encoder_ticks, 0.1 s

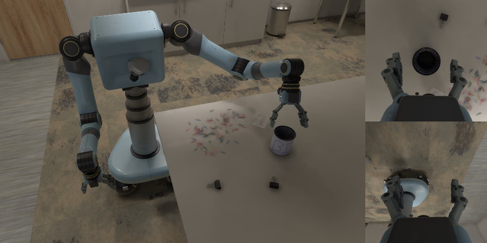R joints 30 0 88 0 -115 0, 493 -241 585, -13 0 -99, 0 -100 0, 104. L joints 49 52 81 58 -95 -19, 601 544 864, 48 -13 -87, -25 -97 0, 104. Torso joints 253. Camera 1261 -36 1614, -72 17 -67, 25 97 -2
2388,2047,3046,2044,734,2048,104,2600,2636,2969,2708,965,1833,104,253

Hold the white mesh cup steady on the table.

2388,2046,3046,2043,734,2048,104,2599,2634,2966,2706,967,1831,104,253
